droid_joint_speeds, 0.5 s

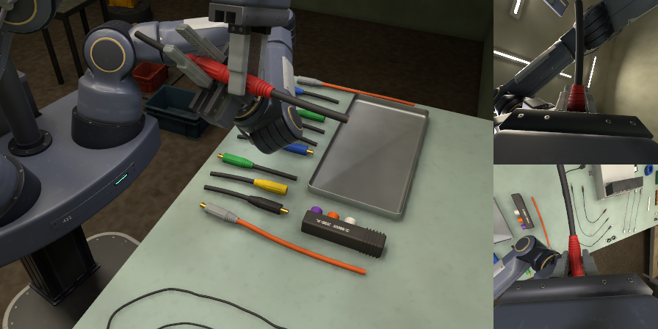R joints -50 58 -16 27 -24 115 31, 500 58 349, 12 -34 -93, -1 -94 34, 26. L joints 35 72 70 96 59 78 133, 420 31 392, -34 -53 77, -1 -82 -57, 20. Torso joints 478. Camera 776 -342 640, -42 62 -66, 82 57 1

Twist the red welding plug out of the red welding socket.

[-0.20, 0.12, -0.91, -0.03, 0.65, -0.02, -0.22, 0.77, 0.00, 0.00, 0.00, 0.00, 0.00, 0.00, 0.00, 1.00, -0.002]
